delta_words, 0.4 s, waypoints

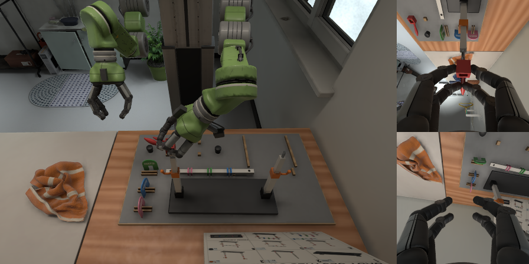R -267 451 475, -2 88 -47, 98 10 15, 38, tips 18 -27 147, 18 27 147, -18 27 147, -18 -27 146. L -94 448 351, -65 76 2, -3 0 -100, 20, tips 19 19 146, 18 -17 146, -18 -8 143, -18 7 143. Base. Camera 786, -1 75 66, 100 2 0

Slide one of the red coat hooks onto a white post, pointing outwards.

R right 0 tipaway 0 close 1t500500500i500500500m500500500r500500500 L down 22 away 1 tipaway 0 close 15t500492498i500512496m500500500r500499500 B500500500
